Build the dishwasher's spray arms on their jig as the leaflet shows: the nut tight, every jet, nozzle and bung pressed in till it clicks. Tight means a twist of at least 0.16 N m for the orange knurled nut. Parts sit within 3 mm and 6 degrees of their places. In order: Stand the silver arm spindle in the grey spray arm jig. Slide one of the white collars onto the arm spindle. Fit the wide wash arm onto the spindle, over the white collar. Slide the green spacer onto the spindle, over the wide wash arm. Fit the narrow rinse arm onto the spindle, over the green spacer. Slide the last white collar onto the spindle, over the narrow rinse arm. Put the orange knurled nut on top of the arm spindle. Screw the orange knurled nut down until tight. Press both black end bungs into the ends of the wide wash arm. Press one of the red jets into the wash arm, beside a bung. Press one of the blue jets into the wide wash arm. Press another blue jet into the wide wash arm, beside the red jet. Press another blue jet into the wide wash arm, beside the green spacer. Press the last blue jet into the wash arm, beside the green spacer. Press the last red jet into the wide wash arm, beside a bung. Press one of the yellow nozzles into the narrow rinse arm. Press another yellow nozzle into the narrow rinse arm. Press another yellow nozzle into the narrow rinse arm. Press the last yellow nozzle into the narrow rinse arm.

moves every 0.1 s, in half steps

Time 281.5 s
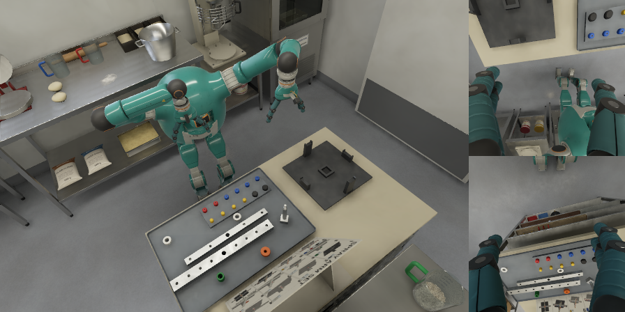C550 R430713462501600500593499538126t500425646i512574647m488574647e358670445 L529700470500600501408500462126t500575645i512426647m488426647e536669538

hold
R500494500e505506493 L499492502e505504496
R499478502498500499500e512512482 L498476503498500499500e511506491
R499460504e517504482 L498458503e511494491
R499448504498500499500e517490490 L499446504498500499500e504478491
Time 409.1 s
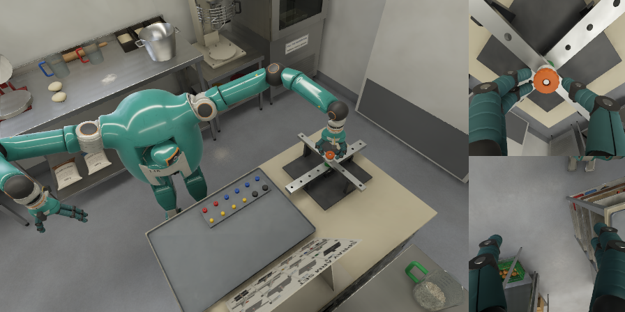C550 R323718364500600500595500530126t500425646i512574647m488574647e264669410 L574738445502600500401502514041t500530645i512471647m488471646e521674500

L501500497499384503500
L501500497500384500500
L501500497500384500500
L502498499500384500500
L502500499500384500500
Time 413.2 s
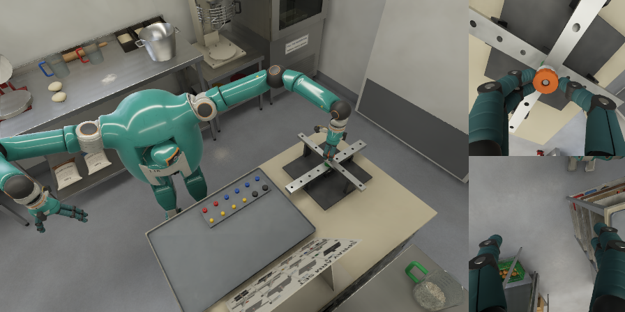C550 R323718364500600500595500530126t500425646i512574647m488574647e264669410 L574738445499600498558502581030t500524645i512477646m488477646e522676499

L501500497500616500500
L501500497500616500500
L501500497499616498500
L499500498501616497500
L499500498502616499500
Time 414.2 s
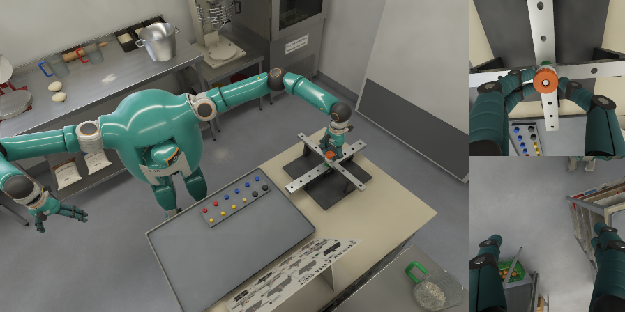C550 R323718364500600500595500530126t500425646i512574647m488574647e264669410 L574738445499600502532502405030t500524645i512477646m488477646e523679497

L497500499500616500500
L498500501499618498500
L499500503499618498500
L498500501502616499500
L500500500502616499500
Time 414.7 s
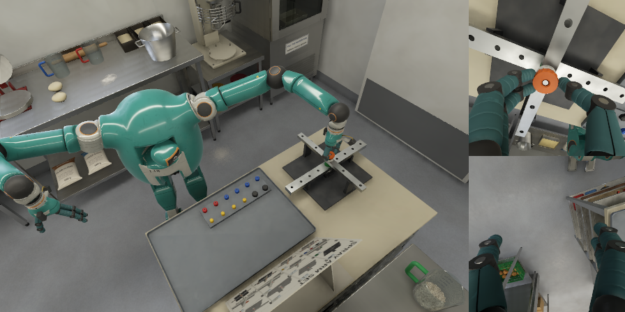C550 R323718364500600500595500530126t500425646i512574647m488574647e264669410 L574738445501600502430502429030t500524645i512476646m488477646e522676498

L501500502500616500500t500496499m500503500
L501500502499616498500t500495499i500504499
L501500502499608498500m500504500
L501500502500594500500
L501500502500566500500i500503499m500503499
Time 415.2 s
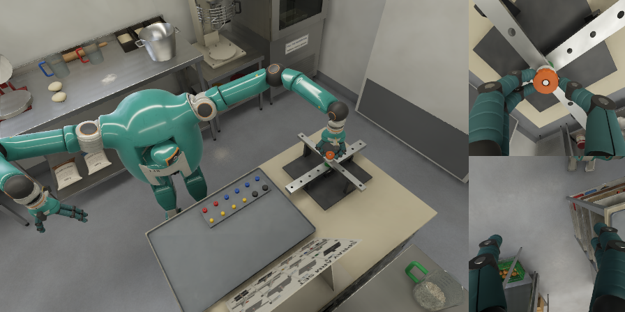C550 R323718364500600500595500530126t500425646i512574647m488574647e264669410 L574738445502600500402502518030t500524646i512477646m488478647e522674500

L500500500500530500500t500496499i500502499m500502499
L500500500500508500500
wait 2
Lt500491498i500506499m500506499
Lt500484494i500512497m500511497
Lt500479492i500516495m500515495
Lt500480492i500514495
L500500500500510500500t500481493
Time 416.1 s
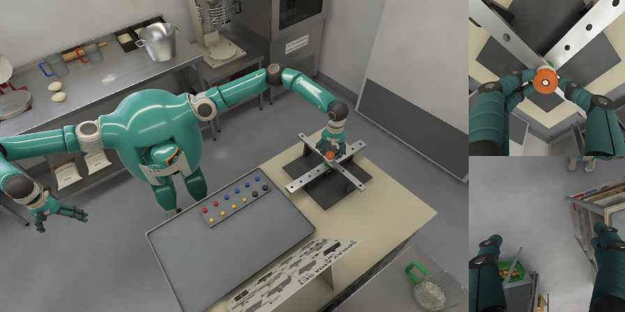C550 R323718364500600500595500530126t500425646i512574647m488574647e264669410 L574738445502600499403502525028t500523645i512478646m488478646e521674500

L500500500500528500500i500514496m500514496
L500498500500540500500t500482493
L502498499500542500500m500513496
L502500499499534498500
Lt500480493i500516495m500513496
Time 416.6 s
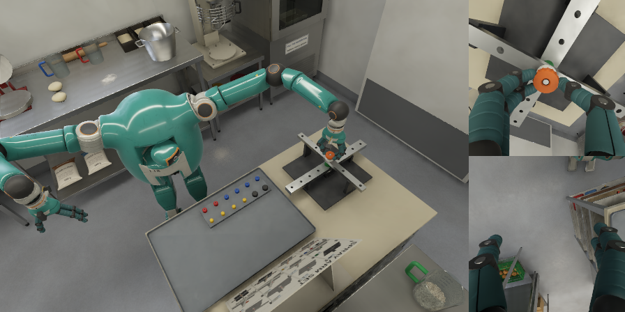C550 R323718364500600500595500530126t500425646i512574647m488574647e264669410 L574738446502600499416502554027t500523645i512477646m488480646e521674500

L497500499500504500500t500479492i500517494m500514496
Lt500477491i500519493m500515495
Lt500479491
Lt500489496i500510497m500507498
Lt500501500i500500501m500499500
L499500498t500502500i500498500m500498500
Lt500502500i500497500m500497500
Lt500503500i500496500m500497500
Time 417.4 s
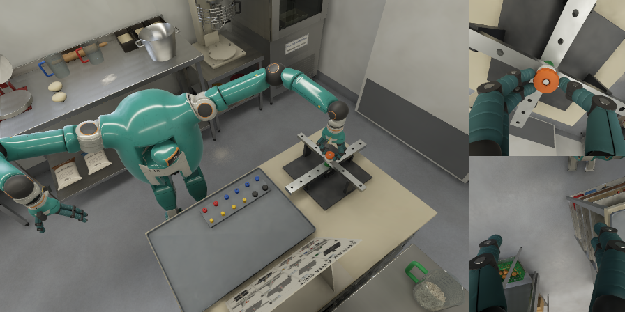C550 R323718364500600500596500530126t500425646i512574647m488574647e264669410 L574738445502600499416502555031t500525645i512475647m488478647e521674500

Lt500505500i500495500m500493500
Lt500505500i500497500m500493500
Lt500503500m500496500
hold
hold
